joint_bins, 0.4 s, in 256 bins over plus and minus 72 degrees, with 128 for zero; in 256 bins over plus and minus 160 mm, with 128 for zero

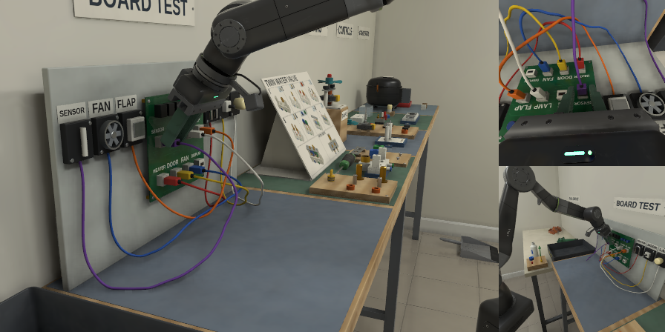R joints 31 35 74 -10 37 17, 587 -415 1076, 43 -38 -82, 66 75 0, 29. Torso joints 453. Camera 712 402 1230, -30 -92 -24, -95 30 1

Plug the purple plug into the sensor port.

127 123 132 128 130 129 67 128
